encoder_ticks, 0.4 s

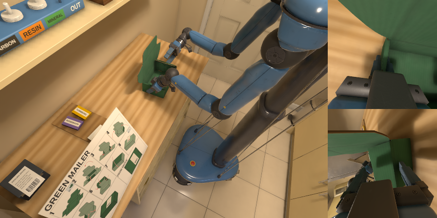R joints 18 8 81 63 -91 -9, 521 -151 114, 25 85 -46, 0 -47 -88, 94. L joints -24 3 88 -17 -60 30, 542 69 30, 56 2 -83, 3 -100 -1, 13. Torso joints 825. Base. Camera 246 744 889, 15 -55 -82, -92 -38 9
2253,2144,2969,2761,1009,1946,94,1773,2077,3048,1856,1363,2392,13,825,0,0,2048

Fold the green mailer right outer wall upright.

2251,2149,2961,2763,1011,1945,94,1769,2074,3025,1838,1398,2412,0,824,0,0,2048
